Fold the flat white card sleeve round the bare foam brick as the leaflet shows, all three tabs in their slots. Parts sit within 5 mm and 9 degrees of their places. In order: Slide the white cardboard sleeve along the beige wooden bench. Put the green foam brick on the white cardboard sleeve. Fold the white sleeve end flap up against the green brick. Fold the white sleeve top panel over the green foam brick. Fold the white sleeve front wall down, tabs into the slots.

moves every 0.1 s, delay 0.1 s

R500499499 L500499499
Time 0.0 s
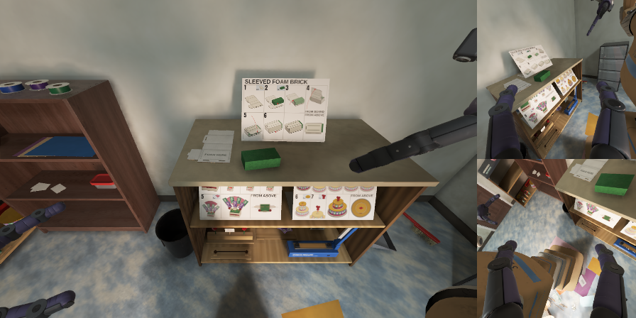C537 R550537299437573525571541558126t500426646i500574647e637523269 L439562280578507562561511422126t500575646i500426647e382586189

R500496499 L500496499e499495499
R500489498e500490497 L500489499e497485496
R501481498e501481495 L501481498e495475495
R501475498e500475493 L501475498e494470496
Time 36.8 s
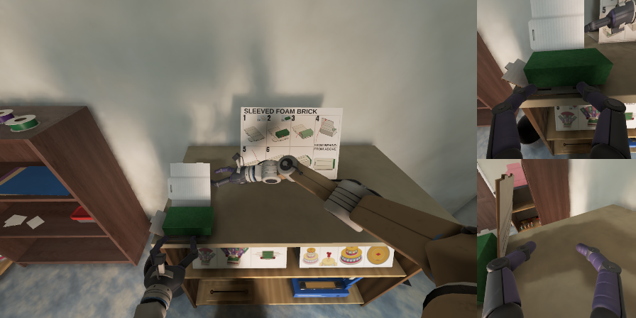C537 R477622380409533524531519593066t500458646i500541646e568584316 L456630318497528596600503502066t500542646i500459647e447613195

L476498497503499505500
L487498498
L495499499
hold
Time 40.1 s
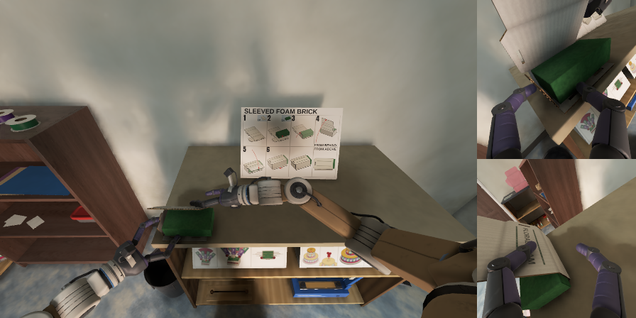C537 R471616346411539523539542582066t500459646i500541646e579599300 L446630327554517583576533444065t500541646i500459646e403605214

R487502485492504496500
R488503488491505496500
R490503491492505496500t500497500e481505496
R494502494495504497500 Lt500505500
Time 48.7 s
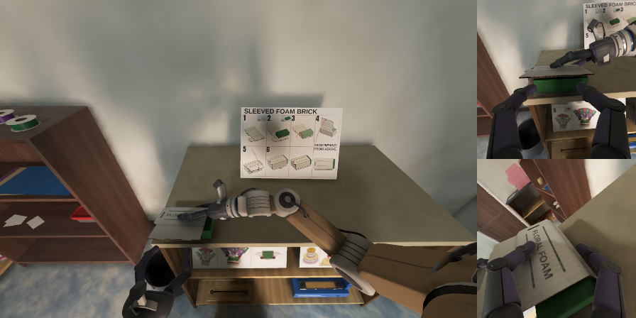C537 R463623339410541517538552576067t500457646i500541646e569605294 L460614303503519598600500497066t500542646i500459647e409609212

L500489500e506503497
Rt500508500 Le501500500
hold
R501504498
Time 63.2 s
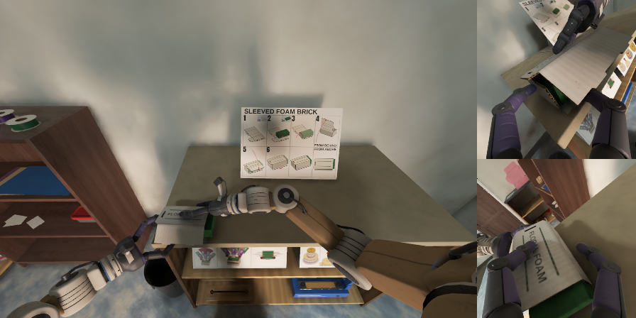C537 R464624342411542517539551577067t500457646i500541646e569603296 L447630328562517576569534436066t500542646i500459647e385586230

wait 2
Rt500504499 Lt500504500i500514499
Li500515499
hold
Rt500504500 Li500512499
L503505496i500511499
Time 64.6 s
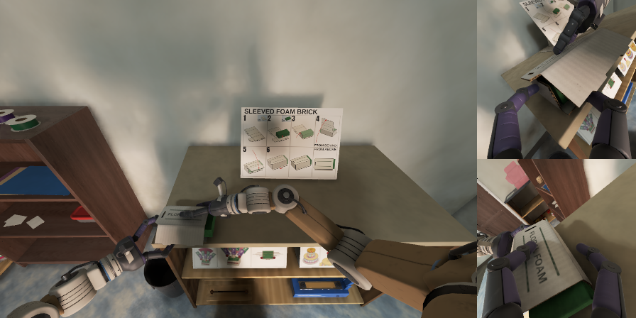C537 R464624341411542517539551577066t500459646i500541646e569603295 L447630328563517576569534436063t500543646i500463647e385586230

Rt500504500
hold
Lt500504500
Li500507499
Rt500503500
Lt500503500i500505500
R501501498 Lt500501500i500502500
R501502495 Li500499500
R500501493t500502500 L503503497t500504500i500497500
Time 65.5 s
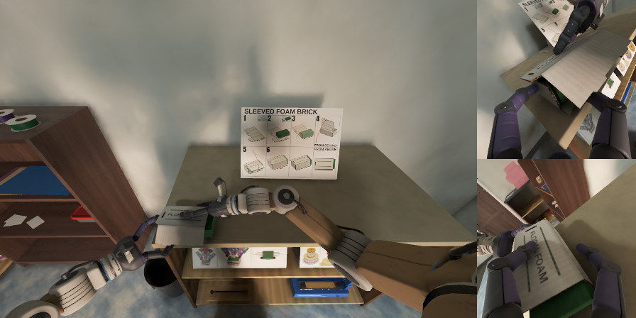C537 R464624341411542517539551577065t500460646i500541646e569604295 L447630328563517576568534435063t500542646i500462647e385586230

R500499492 L502501498t500505500
L502498497
R501499497t500499500 L502496495t500506500i500499500
Rt500498500 L499497488t500506500
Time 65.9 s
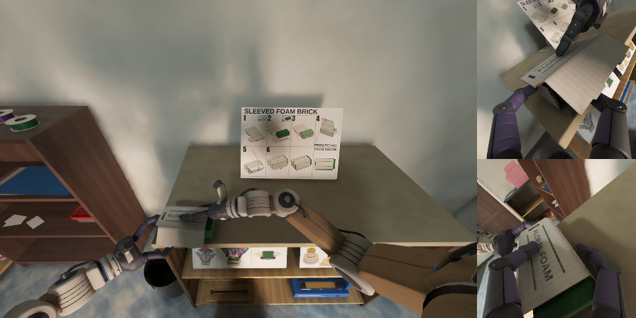C537 R464624339411542517539551577063t500461646i500541646e569605293 L447630327563518575567534435067t500543646i500460647e385585230

L497498482501500500500t500505500
Rt500498501 L497499479499496499500t500502500e493499485
L500500480497492497500t500498500i500497500e495501484
L504500483496488495500t500496500
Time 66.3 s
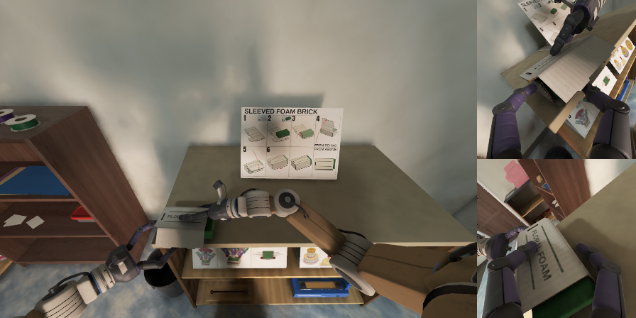C537 R464624339411542517539551577066t500459646i500541646e570605293 L446629320561519577570533437073t500548646i500459647e382584225

L508501486495485494500t500496500i500498500
L508500488494484494500
Rt500500499 L508500488494483494500
R500499499 L508500488494483494500
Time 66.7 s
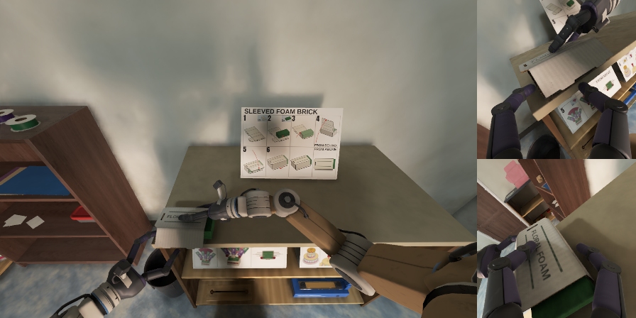C537 R464624339411542517539551577066t500458647i500541646e570605293 L448630315545521587584522451071t500544646i500457647e383588218

L509500488494484495500
L509500488494483494500
Rt500501500 L508500488495483494500
L509500488494483494500e527523494
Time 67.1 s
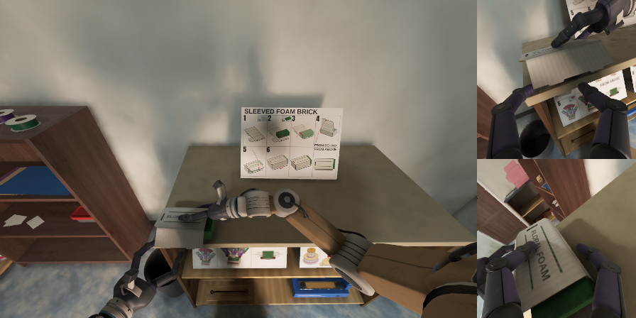C537 R464624339411542517539551577067t500458646i500541646e569605293 L451631311525527593595510471070t500544646i500457647e390596213

L509499488494483495500e531523496
L511496490493485496500
L514491491493488496500
Rt500502500 L518485494492493498500
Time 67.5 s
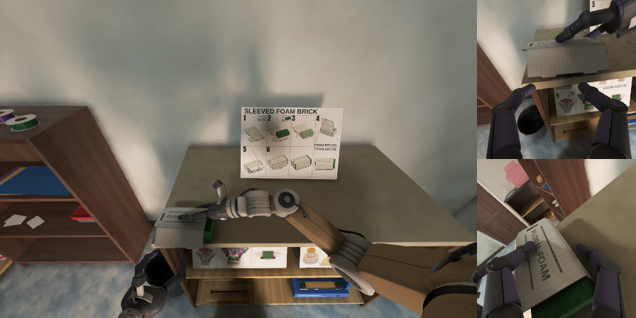C537 R464624339411542517539551577066t500458646i500541646e569605293 L454630306507535593600501492070t500544646i500457647e402605211

L519481496493496500500
L513486498496498500500
L505493499498499500500
hold
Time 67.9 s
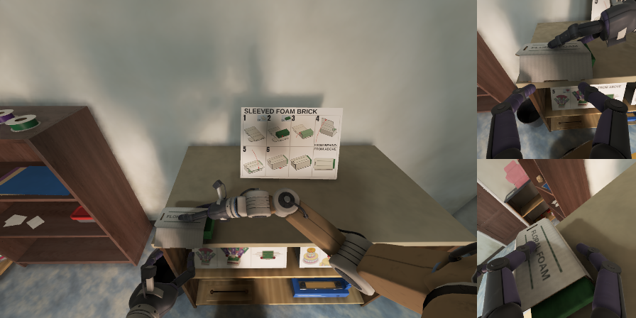C537 R464624339411542517539551577066t500458646i500541646e569605293 L460625305503543590600499497070t500544646i500457647e414610212

L500499500
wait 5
Rt500502501
L501498499
hold
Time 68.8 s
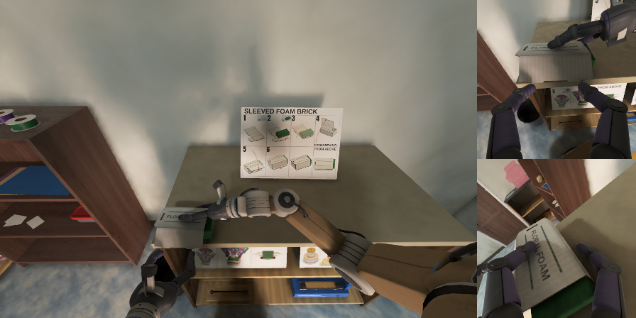C537 R464624339411542517539551577066t500458646i500541646e569605293 L460625305502543590600499498070t500544646i500457647e415611212

hold
hold
Rt500502499 L500494506498501500500
L500491513496501501500
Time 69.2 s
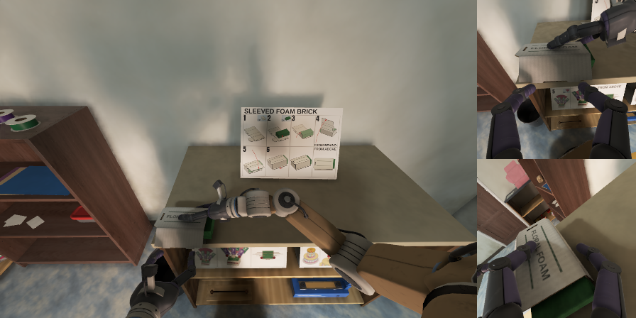C537 R464624339411542517539551577066t500458647i500541646e569605293 L460625305503543590600500497070t500544646i500457647e416611212

Rt500502499 L500495515
L500503512
L500507511499500500500
L500507511
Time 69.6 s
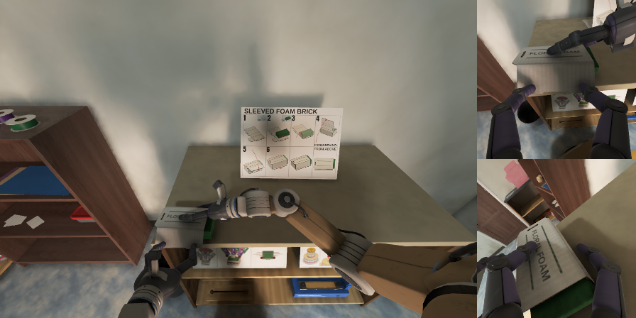C537 R464624339411542517539551577065t500459646i500541646e569605293 L460625311503546589600500497071t500544646i500457647e416610218

L501505512e493495511
L501504512
Rt500499500 L501503511
L500501511t500500501
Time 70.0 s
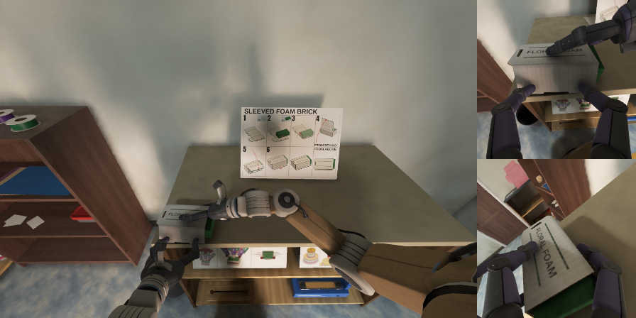C537 R464624339411542518539551577065t500460646i500542646e569605293 L460627317503547588600500497071t500544646i500457647e414609221

L500500510
Rt500499500i500497500 L500499508
Ri500496500 L500498505t500499500
hold
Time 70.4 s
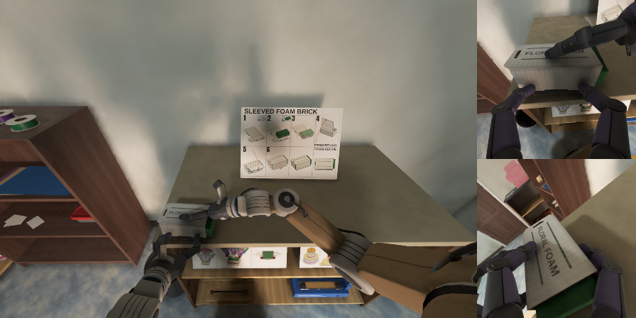C537 R464624339411542517539551577068t500459646i500544646e569604293 L460628320503547588600500496071t500544646i500457647e414608224

Ri500495500
Rt500503500
Rt500507500i500490500
Rt500507500i500489500
Ri500490500
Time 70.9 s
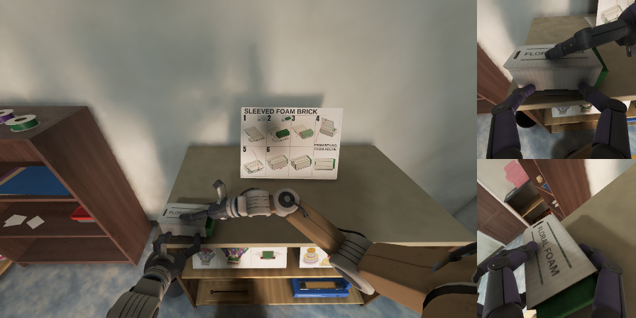C537 R464624339411542517539551577065t500462646i500543647e569604293 L460628320504547588600500496070t500544646i500457647e413608224

Rt500502500i500493500
Rt500499500i500496500
R500502497i500497500 L500500501
R500503497t500499500i500497500 L500501501
R500503497t500499500i500498500 L500501502
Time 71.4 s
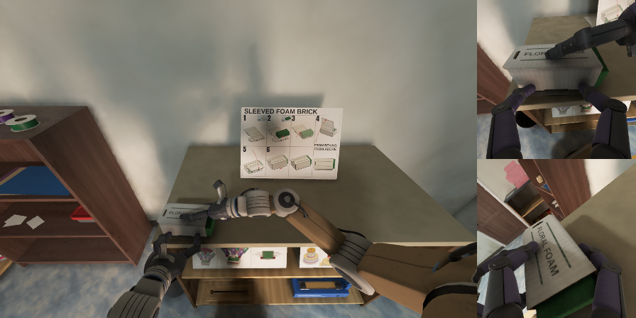C537 R464624339411542518539551577065t500462646i500543647e569605293 L460629321504547588600500496070t500544646i500457647e413608224

Rt500499500 L500501503
Rt500499500i500499500 L500500505
L500499505
Ri500498500 L500499506
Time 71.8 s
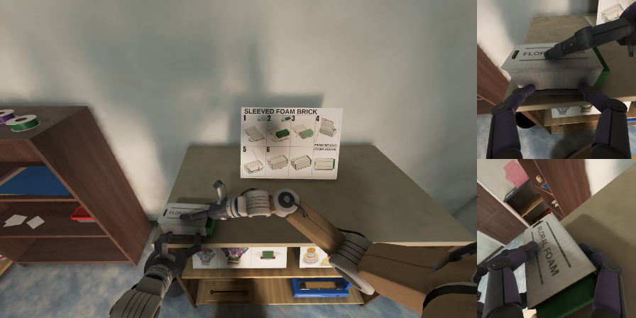C537 R464625340411542518539550577067t500461646i500545647e569604294 L460629322504547588600500495070t500543646i500457647e414608224

Rt500503500i500492500 L500499506
Rt500506499i500486499
Rt500509499i500482498 L499499504
Rt500507499i500483498 Lt500501501
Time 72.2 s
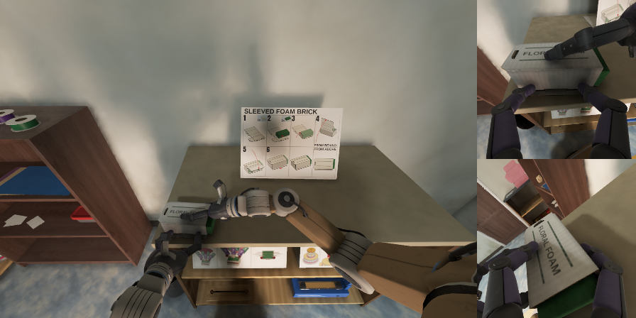C537 R464624340411542518539550577066t500463646i500546647e569604294 L461629323504547588600500495070t500543646i500457647e414608225

Rt500504500i500486499
Rt500501500i500489500
Rt500499500i500491500 Li500499499
Rt500498500i500493500
R499502494i500494500 L500499500
R499503494t500500501i500492500 L499499497
Rt500502500i500490499 L500499496i500500501e501500502
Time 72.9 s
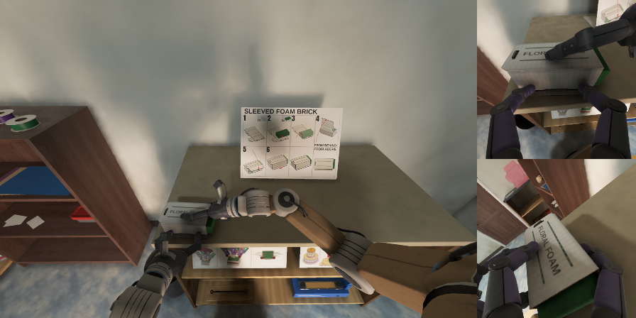C537 R464625340411542518539550577067t500462646i500546647e569604294 L460629322504547588600500495071t500544646i500456646e413608224

Rt500503499i500489499
R500503496t500503499i500491499 L500499498
R500505496t500501500i500494500 Lt500500499
R500507496i500495500 L500499499
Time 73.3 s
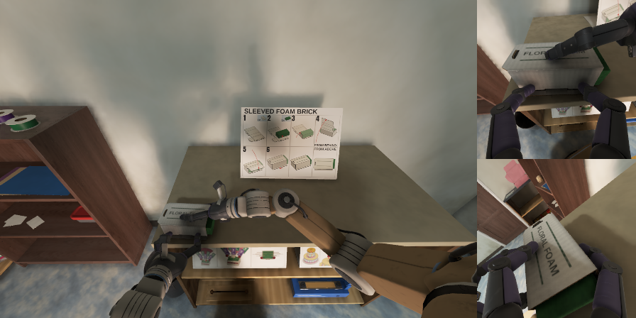C537 R464625339411542518539550577065t500462645i500544646e569605293 L460629321504547588600500496071t500544647i500456647e413607224

R500510496t500501500i500497500 L500500499
R500511496t500501500i500498500
R499511496
Rt500505500i500495500
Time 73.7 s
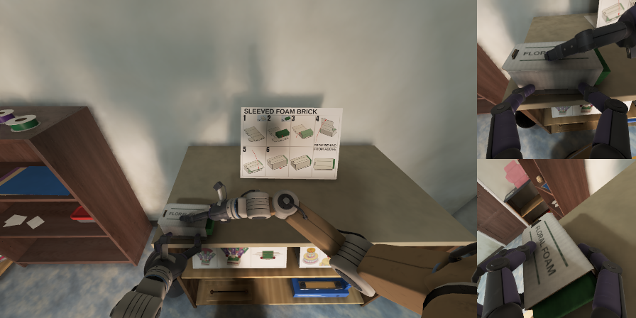C537 R464626340411541518539551577068t500458646i500543646e569605293 L460630321503547588600500496071t500544646i500456647e413608225

Rt500510500i500490500
Rt500511499i500488499
hold
Ri500490499 Lt500501501
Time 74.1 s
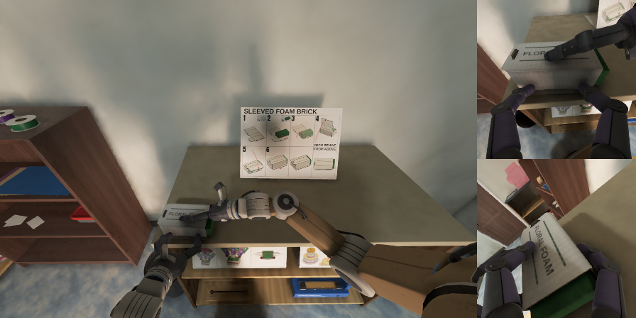C537 R464627340410540517538552576068t500457646i500541646e569605293 L460630321503547588600500496071t500544646i500456647e413608225

Rt500509500i500492500 Li500501500
R499506495t500508500i500494500 L499498498
R499497496 L499496493
R500487498 L498494486501500500500
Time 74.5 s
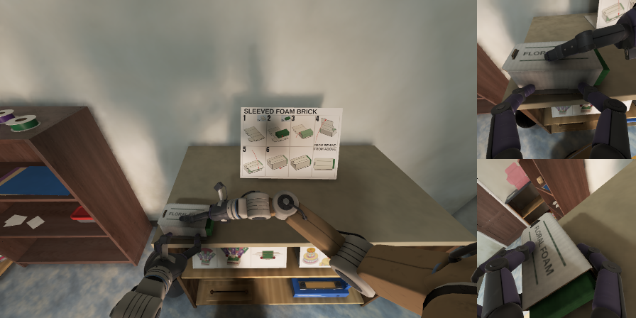C537 R464627340410540517538552576068t500457645i500542647e569605293 L460630321503547588600500496071t500544646i500457647e413608224

R504479501 L494489477505500500500
R510476503t500501500i500495499 L491485473509500499500t500499500
R518474503t500494501i500504500 L488484473512501499500
R524475501 L487486477512501500500
